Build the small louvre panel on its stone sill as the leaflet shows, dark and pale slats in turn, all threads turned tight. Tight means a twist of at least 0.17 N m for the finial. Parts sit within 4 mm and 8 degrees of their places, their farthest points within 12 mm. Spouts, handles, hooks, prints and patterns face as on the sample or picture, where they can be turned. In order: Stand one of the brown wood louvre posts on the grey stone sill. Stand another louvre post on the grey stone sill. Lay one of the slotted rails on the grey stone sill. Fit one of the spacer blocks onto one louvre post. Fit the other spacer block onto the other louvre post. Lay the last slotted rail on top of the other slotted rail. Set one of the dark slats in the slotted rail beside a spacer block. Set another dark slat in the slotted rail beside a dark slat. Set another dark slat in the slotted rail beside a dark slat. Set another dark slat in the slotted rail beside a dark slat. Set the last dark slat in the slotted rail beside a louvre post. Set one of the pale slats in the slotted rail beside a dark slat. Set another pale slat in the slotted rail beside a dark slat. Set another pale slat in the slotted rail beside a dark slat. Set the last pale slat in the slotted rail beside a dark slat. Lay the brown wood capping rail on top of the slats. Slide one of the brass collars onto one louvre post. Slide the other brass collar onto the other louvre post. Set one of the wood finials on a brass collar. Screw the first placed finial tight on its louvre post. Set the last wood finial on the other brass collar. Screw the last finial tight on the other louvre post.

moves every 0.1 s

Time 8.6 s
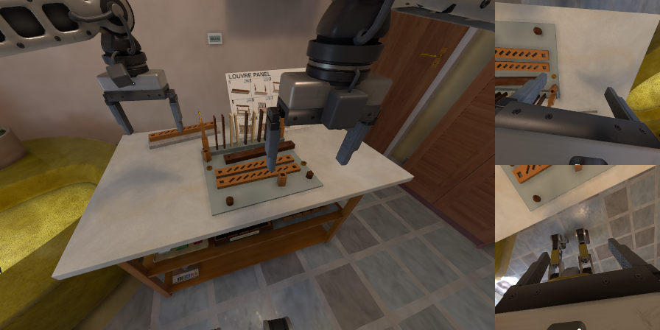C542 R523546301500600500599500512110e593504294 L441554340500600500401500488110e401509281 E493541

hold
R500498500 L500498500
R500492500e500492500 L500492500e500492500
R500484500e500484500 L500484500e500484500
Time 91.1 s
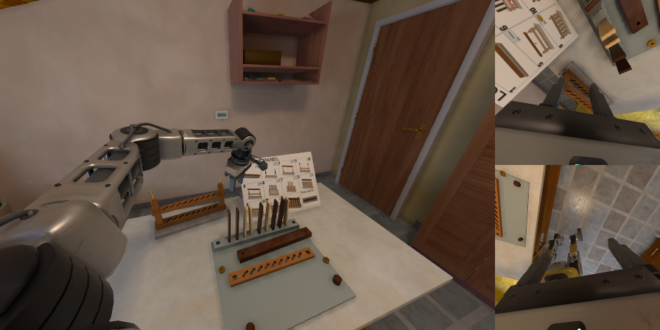C525 R585548247500600500578500437110e614516185 L488592390485596523451513414047e438532335 E539525

L523508468496484491500e500499500
L524507468497483491500e500500500
L524509469496483492500e501502500
L524511469496484492500
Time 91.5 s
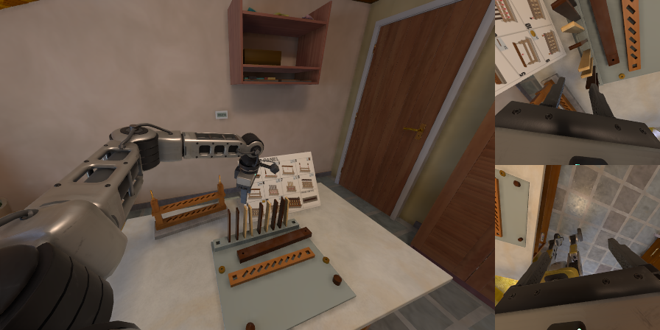C525 R585548247500600500578500437110e614516185 L497595378492598516472513405047e438532335 E539525

L524512469496484491500
L525514468496483491500
L524518469496483491500
L524521469497484492500
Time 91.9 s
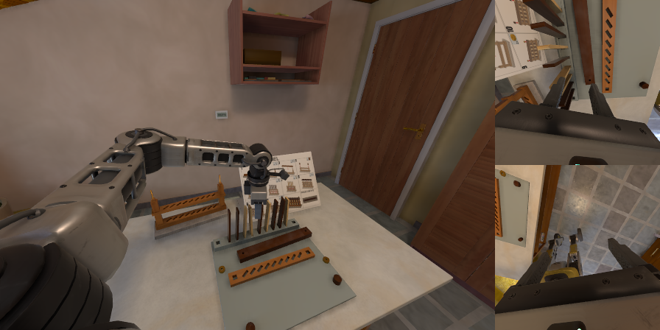C525 R585547247500600500578500437110e614516185 L508601363503600509501509400047e440534336 E539525

L524527469497484492500
L524533470497484491500
L521540474497485492500e511514502
L517544478497488494500
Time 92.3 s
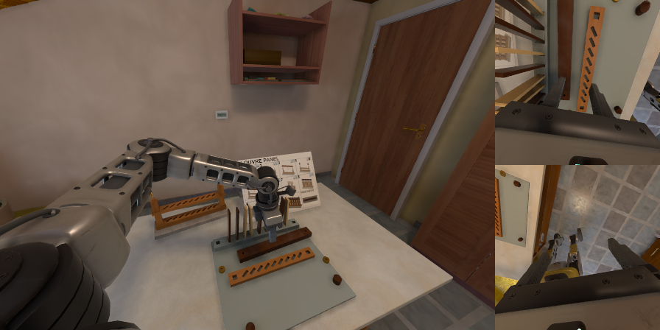C525 R585547247500600500578500437110e614516185 L518615351513599507524503403047e443540337 E539525

L512545485498492496500
L507543491499495497500
L503532496
L501519499
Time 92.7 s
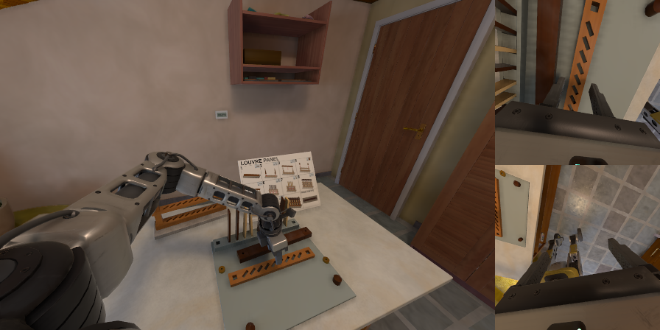C525 R585547247500600500578500437110e614516185 L522633346516599506532500405047e448548337 E539525

L500508500
hold
hold
hold
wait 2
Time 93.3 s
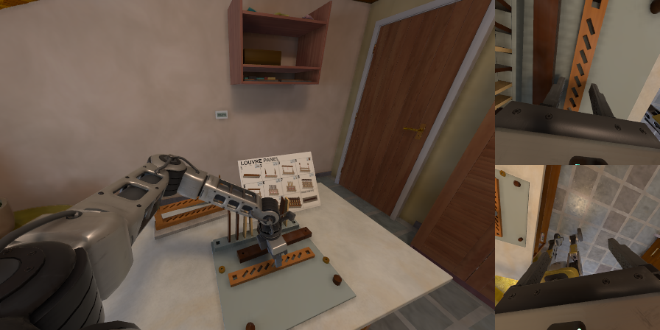C525 R585547247500600500578500437110e614516185 L522635346516598506532500405047e449549337 E539525

hold
L501506500
L501513499
L501518499
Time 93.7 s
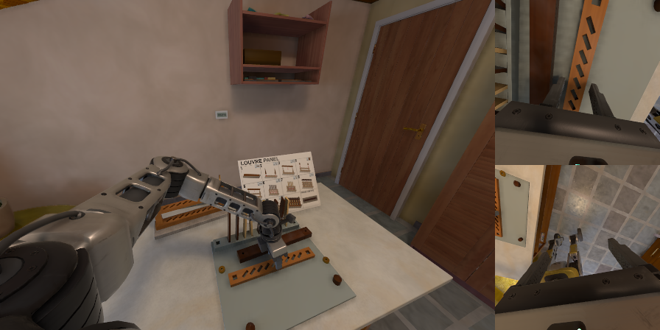C525 R585547247500600500578500437110e614516185 L522637346516598506532500405047e450550337 E539525

L500519499
L500515499
L500510500
L500505501
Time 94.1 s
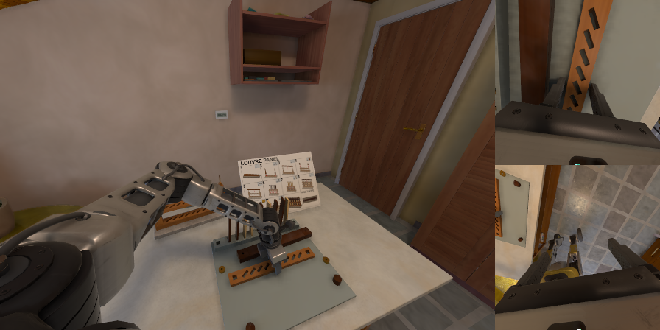C525 R585547247500600500578500437110e614516185 L522644346516598506532500405047e451553337 E539525

L500502500
hold
L500500500500500499486
hold
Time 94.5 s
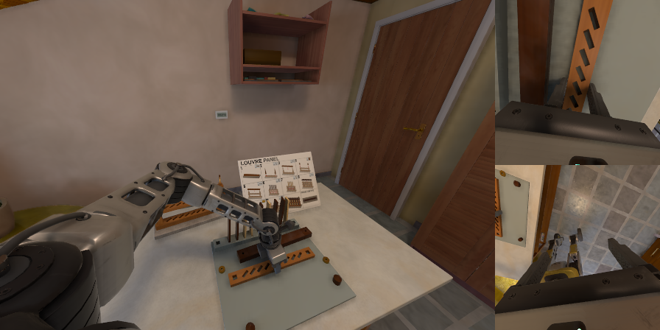C525 R585547247500600500578500437110e614516185 L522644346517598506532500405038e451553337 E539525

hold
hold
L500500500500500500492
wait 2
L500495500
L500488500
L500477500e496485502
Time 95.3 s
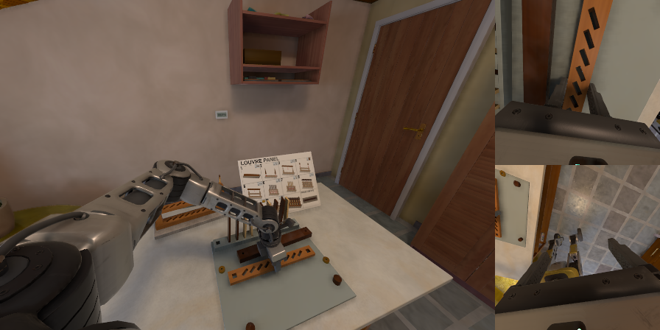C525 R585547247500600500578500437110e614516185 L522641346517598506532500405038e450552337 E539525

L499468500e494482502
L497458502
L494452504
L488450508499499500500
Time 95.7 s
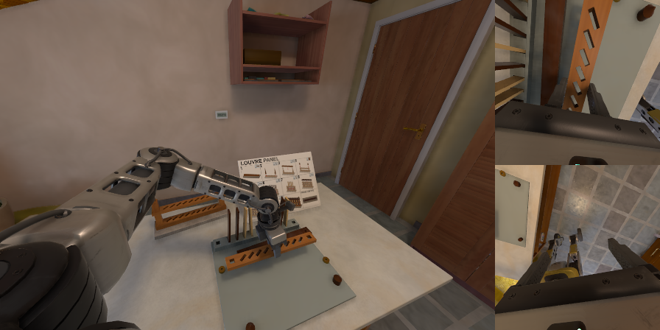C525 R585547247500600500578500437110e614516185 L520623347517598506532500405038e445544337 E539525

L481452513
L474457518500499500500
L468463522500498501500
L464468525
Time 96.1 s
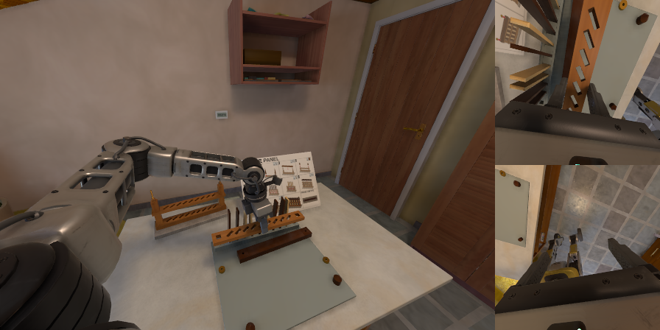C525 R585547247500600500578500437110e614516185 L508605355517598506535500406038e432538334 E539525

L461473527500498500500
L459478528500498500500
L458482529500498500500
L457485530500498500500
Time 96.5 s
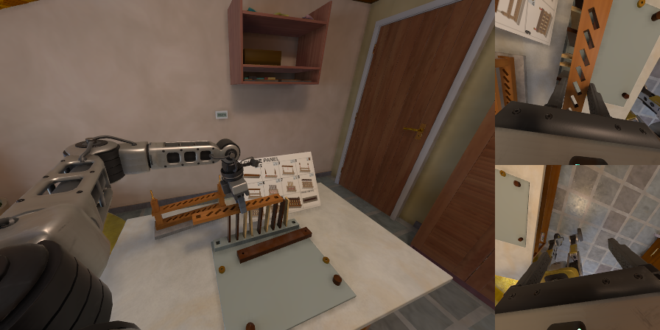C525 R585547247500600500578500437110e614516185 L491596367517598506537499407038e420537329 E539525

L456488531500497500500e483498489
L456489531e485497490
L456491530501498501500
L455492530501498501500
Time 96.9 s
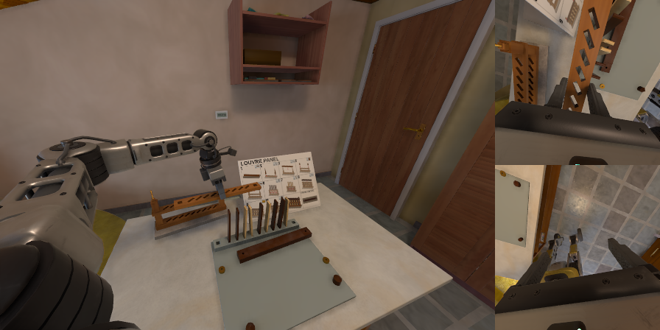C525 R585548247500600500578500437110e614516185 L474592379517598507540499408038e413537324 E539525

L455492531500497501500
L455492531
L455492530500498500500
L455492530501498500500
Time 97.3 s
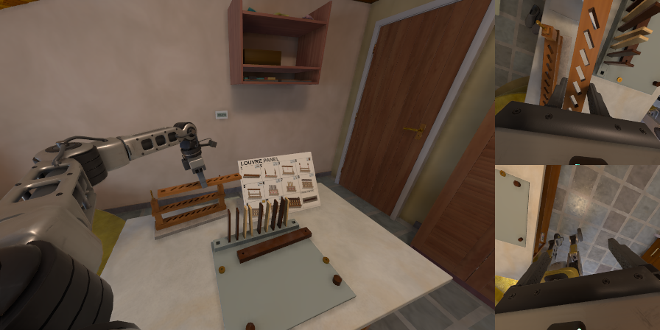C525 R585548247500600500578500437110e614516185 L452588393517598507543499410038e413537324 E539525

L456493530501498501500
L459497529500498501500
L465501525500498501500
L476506517
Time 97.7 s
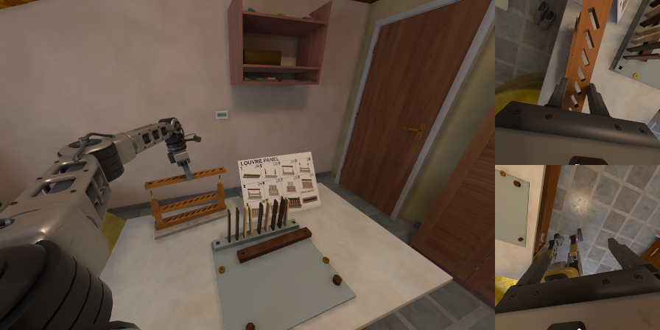C525 R585548247500600500578500437110e614516185 L435588404516598507545499411038e419536328 E539525

L488509509501499501500
L496506504
L499502501
hold
hold
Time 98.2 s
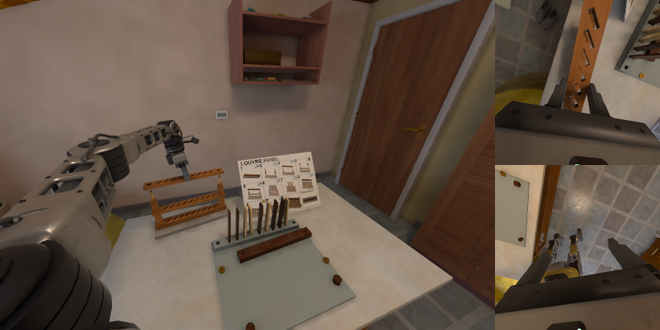C525 R585548247500600500578500437110e614516185 L433590406515599508546500411038e421537329 E539525

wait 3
L501504499500501499500
L502507498
L502508499500501499500
L501507500
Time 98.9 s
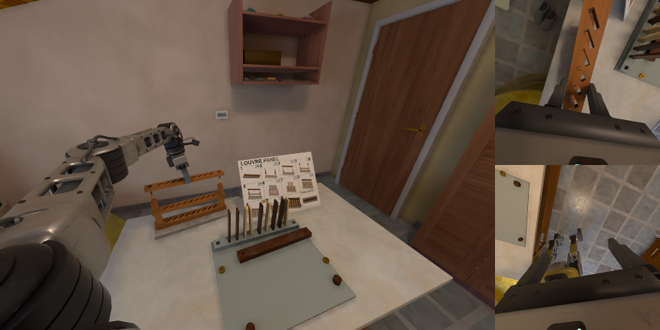C525 R585548247500600500578500437110e614516185 L434592405516598508545500411038e421538329 E539525

L500507500
L500508500
L500513500
L500518500
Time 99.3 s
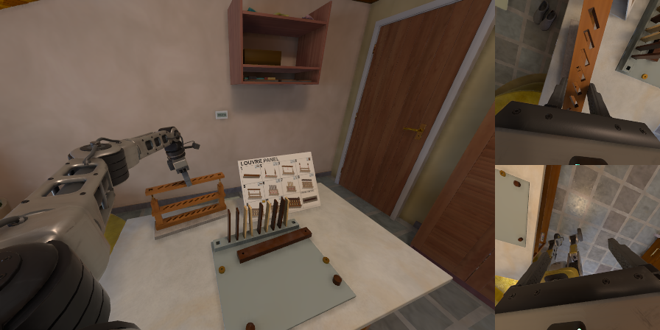C525 R585548247500600500578500437110e614516185 L434597405517598508545500411038e421539329 E539525

L500518500
L500514500
L500510500
L500507500
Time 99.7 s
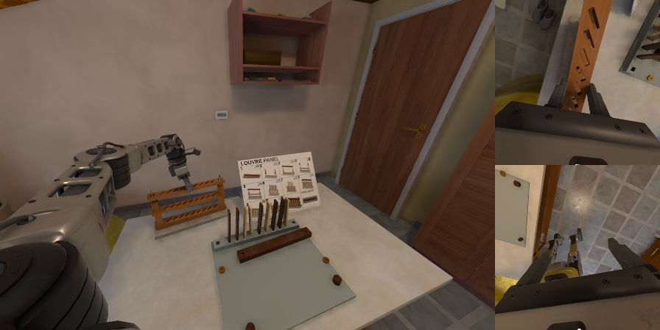C525 R585548247500600500578500437110e614516185 L434603405517598508545500411038e422541329 E539525

L500507500
L500507500
L500506500
L500505500
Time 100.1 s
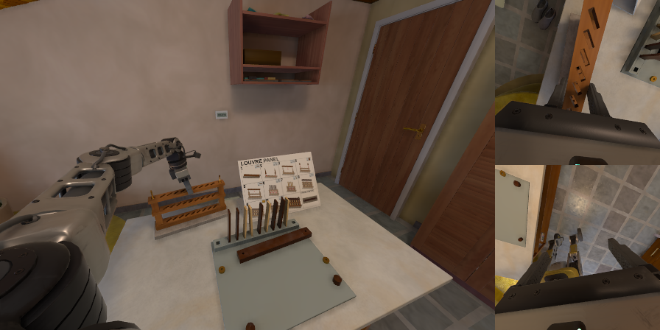C525 R585548247500600500578500437110e614516185 L434606405517598508545500411038e422542330 E539525

hold
hold
hold
L500501500500500499510
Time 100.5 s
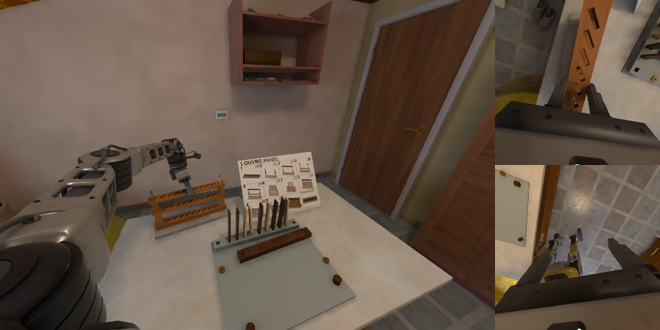C525 R585548247500600500578500437110e614516185 L434607405516598508545500411039e422543330 E539525

hold
L500501500500500500500
hold
L501498500
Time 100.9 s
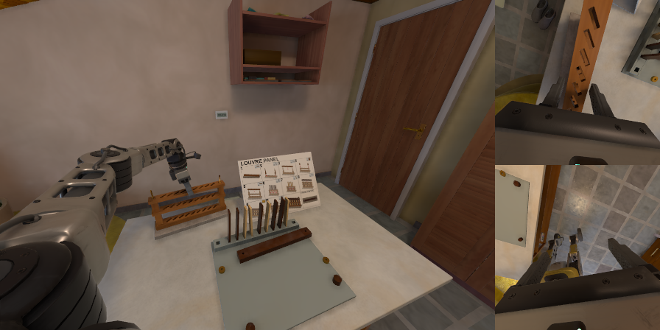C525 R585548247500600500578500437110e614516185 L434607405517598508545500411048e422543330 E539525

L500495500
L500490500
L500484500
Re500501500 L504479497499500501500e495488498
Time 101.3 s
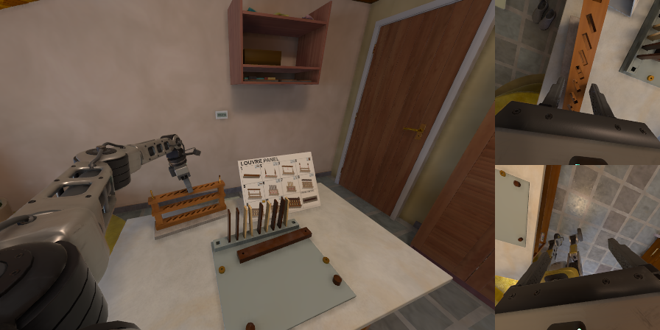C525 R585548247500600500578500437110e614516185 L434602405516598508545500411048e421541329 E539525

L510474491499501502500
L520476484498502504489
L531482476496503507500
L538490471495503509500
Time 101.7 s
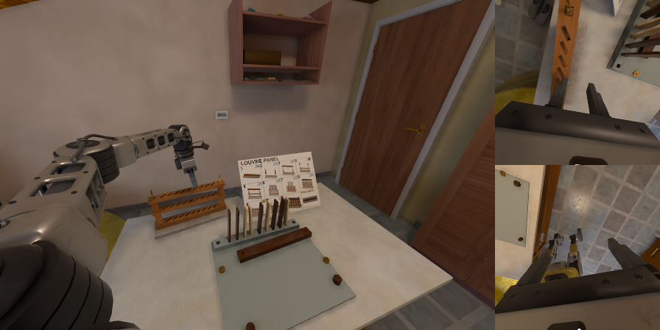C525 R585547247500600500578500437110e614516185 L442593399511599504542500409037e418536327 E539525

L540495469495503509500
L540498468495503509500
L541499469496504509500
L542500469496504509500
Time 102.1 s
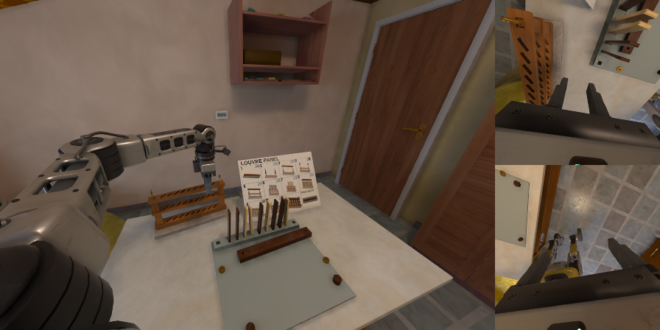C525 R585547247500600500578500437110e614516185 L460592386497600498538500407037e420535328 E539525

L541501469495503509500
L538503471495503509500e524493511
L534506474496503508500
L526509480497502506500
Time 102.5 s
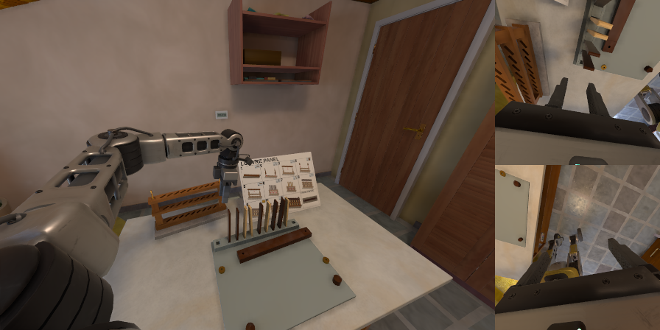C525 R585548247500600500578500437110e614516185 L477594372482598492533499406037e429533333 E539525

L515511488
L506509495499501501500
hold
L500501500
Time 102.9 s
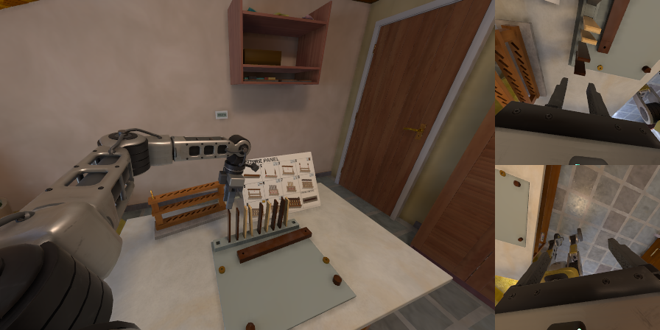C525 R585548247500600500578500437110e614516185 L480597370480598491532498405037e432534334 E539525

hold
hold
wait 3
L500506499
L501513498501499500500
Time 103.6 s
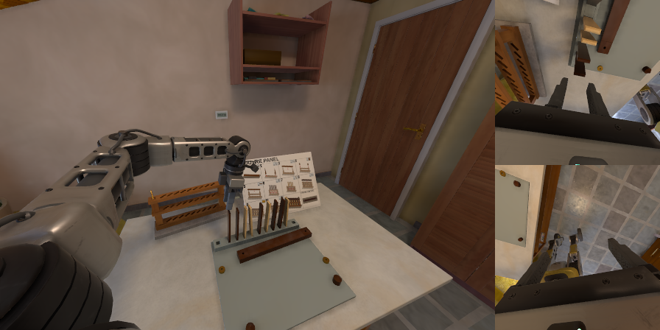C525 R585548247500600500578500437110e614516185 L480598370480598491532498405037e432534334 E539525

L501519498
L500521498501500501500
L500517499
L500511500501500500500
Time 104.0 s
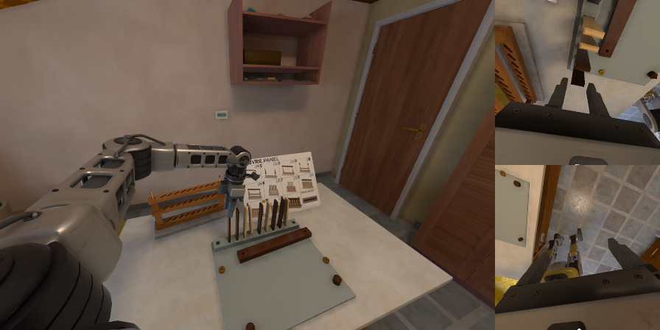C525 R585548247500600500578500437110e614516185 L480606369479598492533500406037e433537334 E539525

L500505500
hold
hold
L500500500500500500482
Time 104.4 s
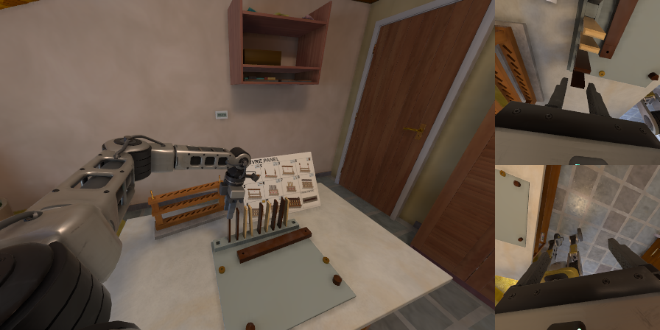C525 R585548247500600500578500437110e614516185 L480607369480598493533500406036e433537334 E539525

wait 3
L500500500500500500493
hold
hold
L500494501
L500487501
